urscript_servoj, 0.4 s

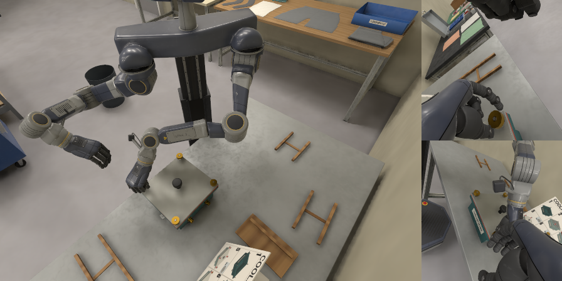R joints 107 70 -69 95 109 -109 -80, 268 -436 241, 0 -1 -100, 26 97 -1, 40, tips 15 19 124, 21 74 126, 4 74 125, -13 75 122, -28 76 109. L joints -29 71 -85 65 43 -61 52, 360 -310 127, 0 0 -100, -63 77 0, 7, tips -3 -31 125, 32 -61 126, 7 -45 70, -10 -40 63, -21 -39 56. Torso joints 674. Base. Camera 855 -88 916, -64 10 -76, 22 97 -5
servoj([1.8605, 1.2212, -1.2046, 1.6591, 1.9107, -1.9061, -1.3936]) # right
rq_move(149) # right
set_thumb([0.015, 0.019, 0.124]) # right
set_index([0.021, 0.074, 0.126]) # right
set_middle([0.004, 0.074, 0.125]) # right
set_ring([-0.013, 0.075, 0.122]) # right
set_little([-0.028, 0.076, 0.109]) # right
servoj([-0.5144, 1.2456, -1.4832, 1.1314, 0.7447, -1.0616, 0.9040]) # left
rq_move(237) # left
set_thumb([-0.003, -0.031, 0.125]) # left
set_index([0.032, -0.061, 0.126]) # left
set_middle([0.007, -0.045, 0.070]) # left
set_ring([-0.010, -0.040, 0.063]) # left
set_little([-0.021, -0.039, 0.056]) # left
set_torso([0.674])
set_base([0.000, 0.000, 0.0000])

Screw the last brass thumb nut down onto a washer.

servoj([1.8625, 1.2209, -1.2042, 1.6605, 1.9111, -1.9069, -1.3940]) # right
set_middle([0.004, 0.073, 0.125]) # right
set_little([-0.028, 0.077, 0.109]) # right
servoj([-0.5141, 1.2455, -1.4836, 1.1336, 0.7434, -1.0617, 0.9051]) # left
rq_move(210) # left
set_thumb([0.014, -0.025, 0.125]) # left
set_index([0.015, -0.067, 0.126]) # left
set_middle([0.007, -0.045, 0.069]) # left
set_ring([-0.010, -0.041, 0.062]) # left
set_base([0.000, 0.000, -0.0004])
